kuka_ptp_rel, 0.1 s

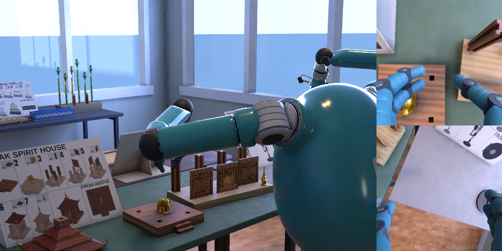R joints 71 111 -41 125 -84 84 -81, 391 -412 326, 35 -16 -92, 45 -84 31, 126, tips 0 -75 146, 12 74 147, -12 74 147. L joints 65 60 -43 111 -118 91 -33, 524 226 170, 37 1 -93, 0 -100 -1, 41, tips 0 30 145, 12 -29 146, -12 -29 147. Torso joints 472. Camera -867 1232 638, 77 -61 -18, -62 -78 -1

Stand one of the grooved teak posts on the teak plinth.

L: PTP_REL {A1 2.30, A2 -2.53, A3 -0.61, A4 -2.90, A5 -0.50, A6 0.07, A7 -0.59}
L: GRIP(41.7)
